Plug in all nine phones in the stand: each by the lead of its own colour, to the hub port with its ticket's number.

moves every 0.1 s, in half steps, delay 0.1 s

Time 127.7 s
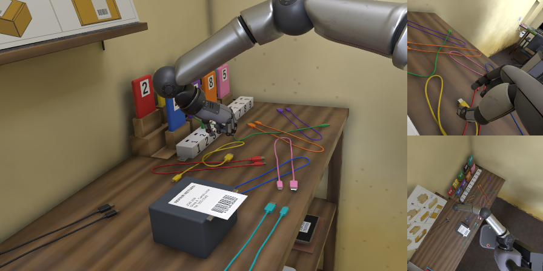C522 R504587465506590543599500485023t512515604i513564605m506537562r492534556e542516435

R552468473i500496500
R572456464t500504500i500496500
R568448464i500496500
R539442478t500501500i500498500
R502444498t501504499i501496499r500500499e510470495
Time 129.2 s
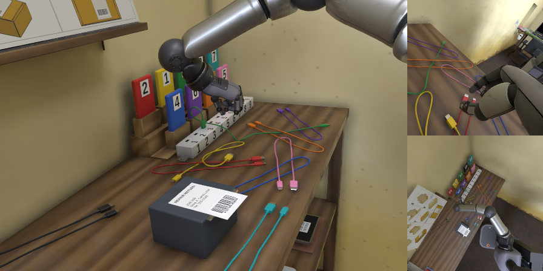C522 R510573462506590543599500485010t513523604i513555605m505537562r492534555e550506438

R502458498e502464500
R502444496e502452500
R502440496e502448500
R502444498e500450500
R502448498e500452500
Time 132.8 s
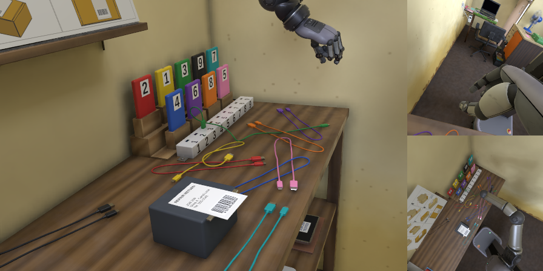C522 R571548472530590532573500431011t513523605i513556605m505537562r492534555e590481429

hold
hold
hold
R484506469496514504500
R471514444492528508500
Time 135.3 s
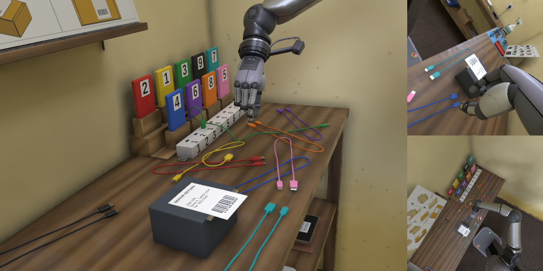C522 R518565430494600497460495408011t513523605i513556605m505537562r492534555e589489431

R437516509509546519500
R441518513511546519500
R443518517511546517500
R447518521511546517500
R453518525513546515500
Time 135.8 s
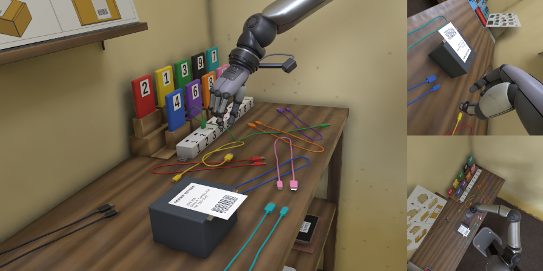C522 R505569432483598507433493426011t513523605i513556605m505537562r492534555e588490431

R458518528513546515500
R462518530515546515500
R468518532515546513500
R472518535517546513500
R478518537517546511500
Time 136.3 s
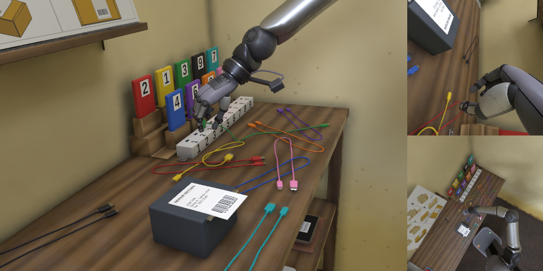C522 R496573439478595522413491451011t513523605i513556605m505537562r492534555e584489431

R484518535518546509500
R488518535518544509500
R494518538518544507500
R498520538520544507500
R504522538520546505500
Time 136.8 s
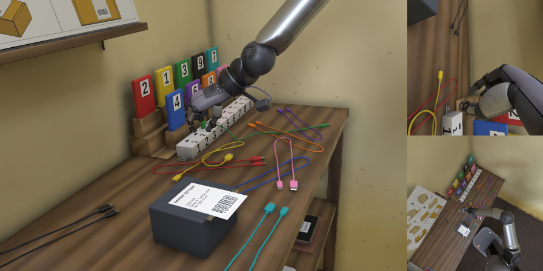C522 R493577447481590540403489479011t513523605i513556605m505537562r492534555e574486428

R510522535520546503500
R516522533520546503500
R520524531520546501500
R525526527520546499500
R529528524520544499500
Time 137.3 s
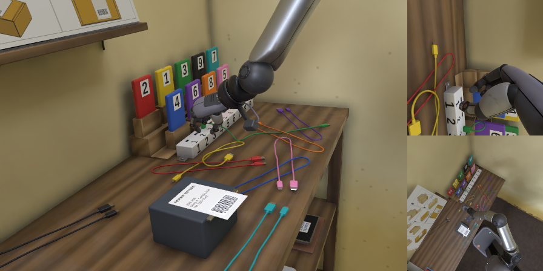C522 R495581455494583555401487510011t513523605i513556605m505537562r492534555e562485423

R533530520520544497500
R537534516520544497500e459538484
R541540512518544495500
R540546508516540495500
R530552504512528495500
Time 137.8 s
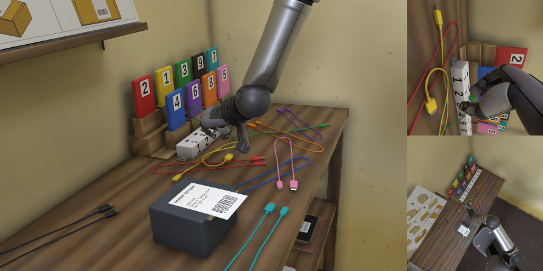C522 R503588460514575565409485538011t513523605i513556605m505537562r492534555e552491419

R514554499
R504540496
R500522496
hold
hold
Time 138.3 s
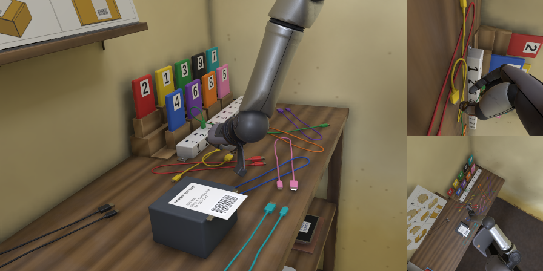C522 R506597461524571566414485548011t513523605i513556605m505537562r492534555e548500417

hold
hold
hold
R502498500
hold
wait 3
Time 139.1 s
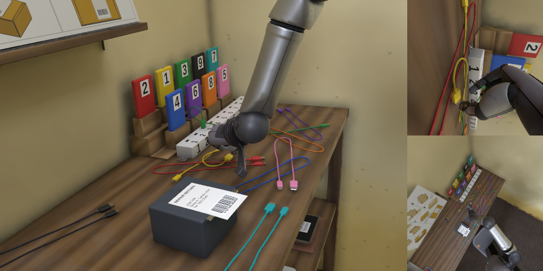C522 R507598461524571566414485548011t513523605i513556605m505537562r492534555e548501417

R500510498
R500522498500498500500
R500528498
R500524498
R500516498
R500512498
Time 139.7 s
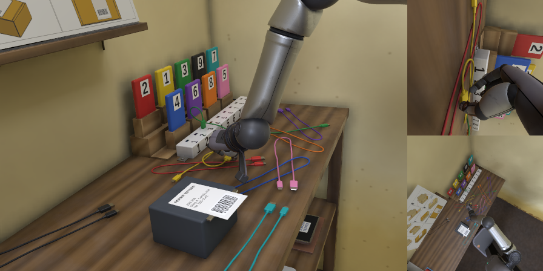C522 R507601462524571566413485548011t513523605i513556605m505537562r492534555e547504417

hold
hold
hold
Rt502505500i500497500
hold
Rt502506500i500496500
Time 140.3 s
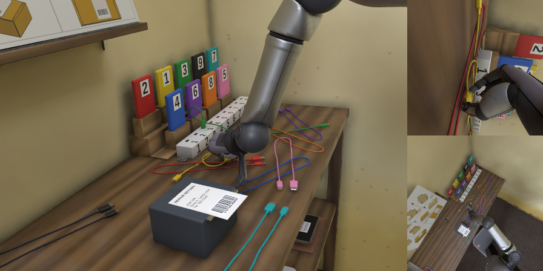C522 R507603461524571566413485547009t510524604i513555605m505537562r492534555e547505417

Rt502505500i500496500
Rt503504499i501497499
Rt503509498i501492498m500500498r500500499
Rt504515496i502487496m500500497r500500497
Rt504515496i502487496
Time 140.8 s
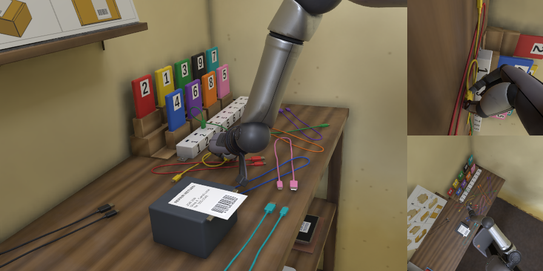C522 R507603461524571566413485547005t510528605i513553605m505537562r492534555e547506417

Rm500500497
R500494498t504514495r500500498
R500488498m500500497r500500498
R498478498t503511496i501489496r500500498
R500472498t502507498i501493498m500500497r500500498
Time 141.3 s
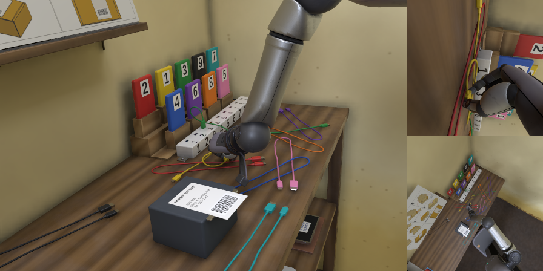C522 R507603461524571566413485547003t511529604i513552605m506537557r492534551e547505417

R500464498t502506498i501494498r500501498
R500462498t501507498
R500470498
Rm500500501r500501500
hold
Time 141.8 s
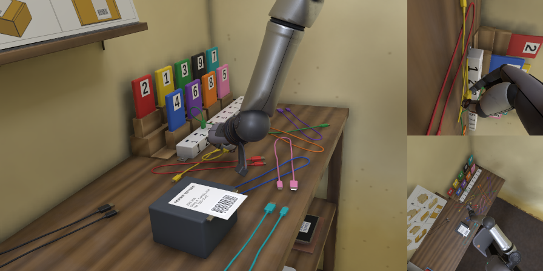C522 R507596462523571566413485547004t511528604i513553605m506537555r492535549e548499417

hold
hold
R502474496498504500500t501509498i501492498
R504454494494508504500i501491498m500500499r500500499e518460507
R509448488486516507500m500500498e529448512
R513460483477522511500e531456514
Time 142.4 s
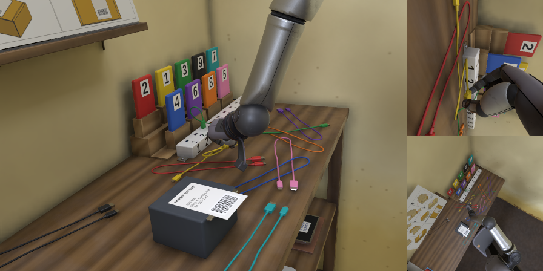C522 R507593461524572565414485549004t511529605i513553605m506537555r492535549e549496418

R515472479473528515500
R511478479471530516500
R507482478473530519500
R503484478473530519500
R501484480475530521500
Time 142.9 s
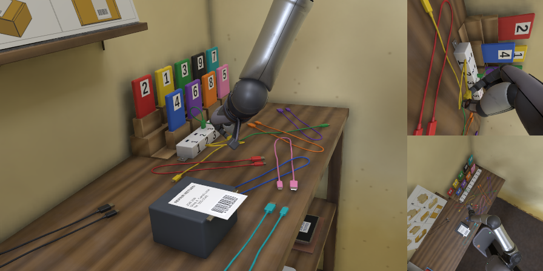C522 R509587457527584546426487566004t511528605i513552606m506537554r492535548e555488420

R499486480475530521500
R497488482477530523500
R493488484477530525500
R489490485479530525500
R487490487479530527500
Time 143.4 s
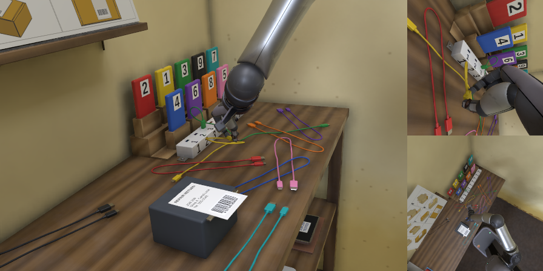C522 R509585453521594526444490582004t511528605i513552606m506537554r492535548e560486422

R484490491481530527500
R482490493483530527500
R482492495485530527500
R480492497486528529500
R480492501486528531500
